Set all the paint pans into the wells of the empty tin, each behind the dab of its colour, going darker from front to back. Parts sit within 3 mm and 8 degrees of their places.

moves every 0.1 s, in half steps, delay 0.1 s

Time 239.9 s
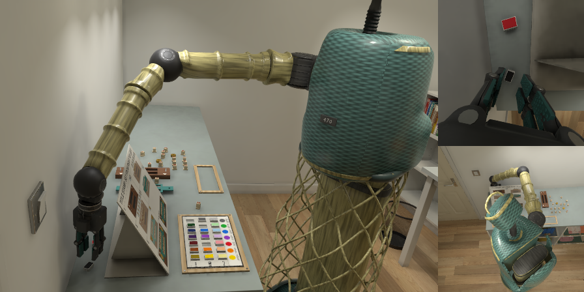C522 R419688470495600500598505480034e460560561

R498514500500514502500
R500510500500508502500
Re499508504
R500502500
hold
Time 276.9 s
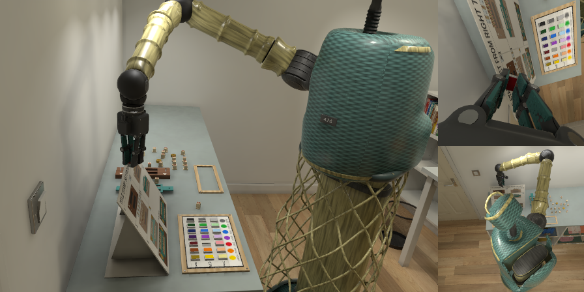C522 R447623501500600500590500456018e465513608

R567508502500518500500e506486501
R567510502500518500500e505488497
R564512504500516498500e505486495
R562514504500516498500e504490491
R560518503500518500500e502494488
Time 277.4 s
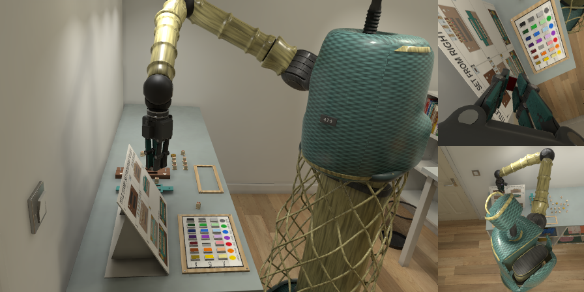C522 R465626503500600500581500441018e467509608

R560522503500518500500
R560526503500516498500
R560530503500516498500
R558534503500518500500e497502473
R556538504500520500500
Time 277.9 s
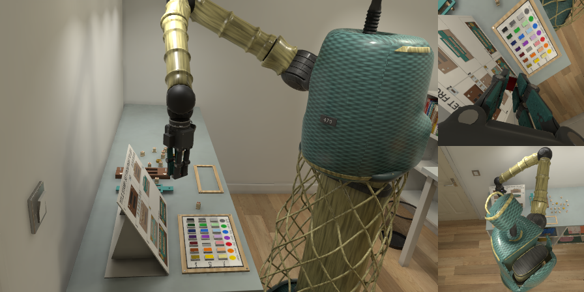C522 R481633504501600500570500429018e467507602

R554546504500520500500
R557554503500520498500
R555564502500522498500e491524449
R552574504500524500500e487536449
R546586505498526500500e487546441
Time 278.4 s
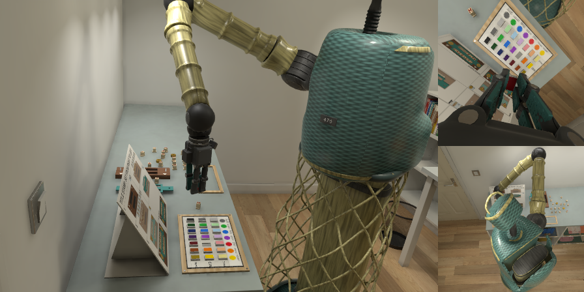C522 R498649506501600501552500415018e465512587

R540590502498528500500e484552442
R532594502500528500500e484566446
R524594502500526500500e484572454
R518588501498524500500e486572465
R512582502498522500500e489574471
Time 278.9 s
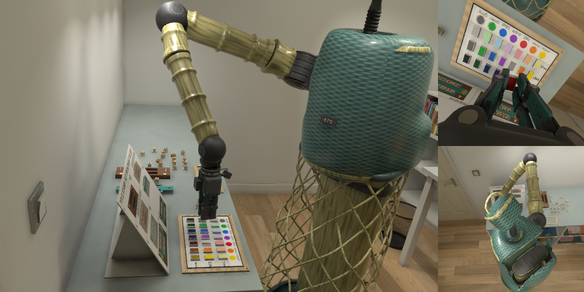C522 R507672506501600501531500405018e462525574

R508572501500520500500e490564480
R504558501500516502500e492554486
R502544500
R500532500498502500500
R500522498
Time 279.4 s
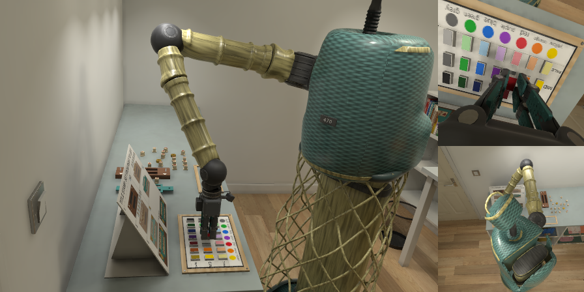C522 R509690507501600500516500401018e460541568

R502516500500500500500
R500508500
R500504500
hold
hold
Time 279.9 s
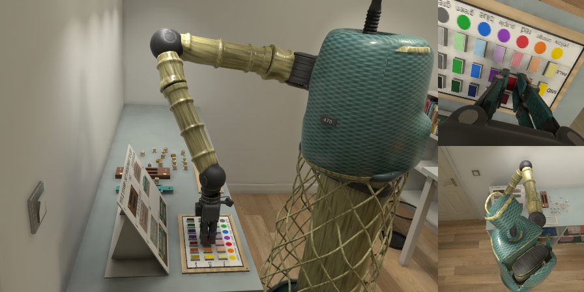C522 R509694506501600500516500401018e460545567

hold
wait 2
R500504500
R498508500
R498510500
R500510500
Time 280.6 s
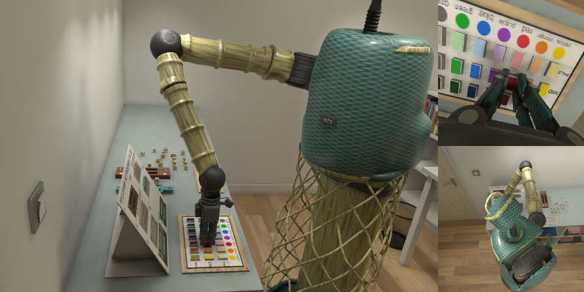C522 R508696506501600500516500401018e460545567

R502510500500500502500
R502508500
R502508500
hold
hold
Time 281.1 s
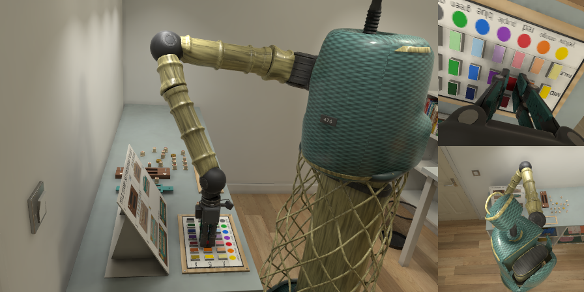C522 R508698507500600500516500401018e460547566

hold
R500502500500500500510
R500502500500500500505
hold
hold
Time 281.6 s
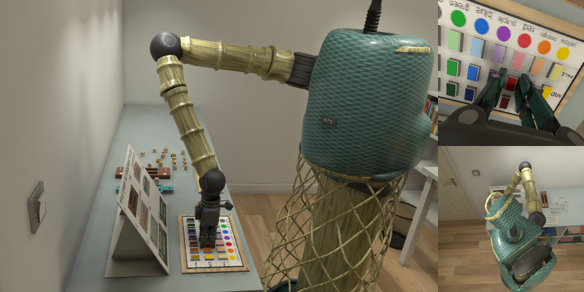C522 R508698507501600500516500401023e460547566

R500496500
R502490498
R502484498
R502474500
R502462500500500500540
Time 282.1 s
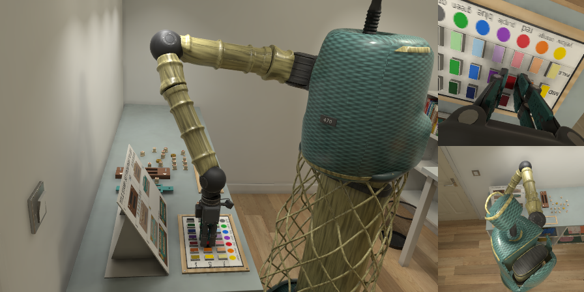C522 R508696507501600500516500401023e460546566

R504452501500500500540
R510448502500500500540
R516444501500500500540e503462517
R522442502500500500540e505464515
R524446502500500500535e506464511
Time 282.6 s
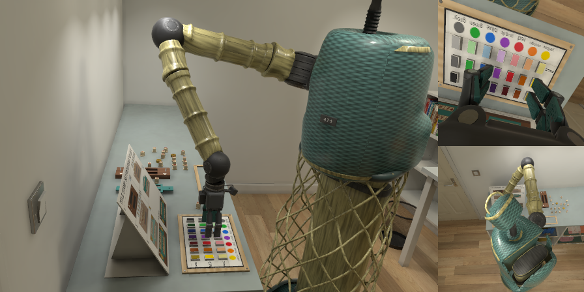C522 R511682507500600499516499401088e460536571

R528454503e507468505
R524466502e506478501
R520476502e504486499
R516484503e502490498
R510490502e502494498
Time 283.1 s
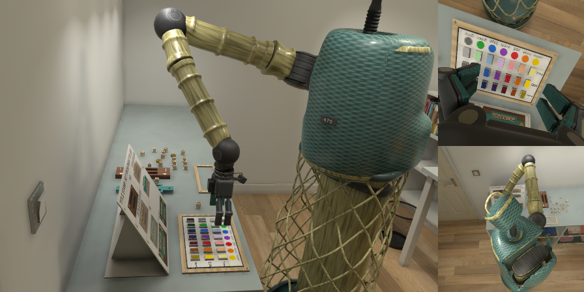C522 R517672508500600499516499401112e462528572

R506494499e500496502
R504496499
hold
hold
hold
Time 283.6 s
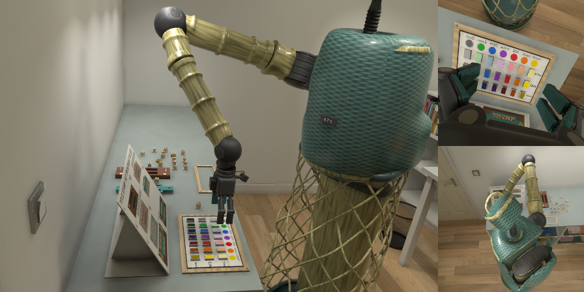C522 R518670508500600499516499401112e462527572

hold
hold
hold
hold
hold
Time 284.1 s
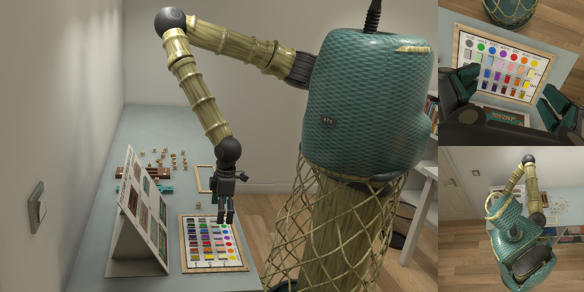C522 R518670508500600499516499401112e462527572

done
